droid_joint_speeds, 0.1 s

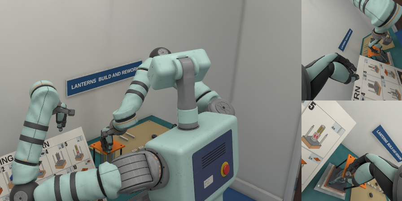R joints 130 32 -100 123 -133 100 -74, 406 3 166, 4 1 -100, 94 -33 4, 12, tips 13 26 105, 20 50 105, 6 50 105. L joints 60 52 8 123 139 -132 59, 426 200 323, 10 -14 -99, -58 80 -17, 9, tips 13 -29 105, 18 -50 105, 4 -50 106. Torso joints 202. Base. Camera -573 1013 957, 57 -73 -39, -78 -63 5

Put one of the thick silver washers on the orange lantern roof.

[0.00, -0.02, 0.00, -0.03, 0.02, 0.02, 0.01, 1.00, 0.001, -0.021, 0.006, 0.000, 0.000, 0.000, 0.002, 0.017, 0.007, 0.00, 0.00, 0.00, 0.00, 0.00, 0.00, 0.00, 0.90, 0.000, 0.000, 0.000, 0.000, 0.000, 0.000, 0.000, 0.000, 0.000, 0.000, 0.000, 0.000, 0.00]
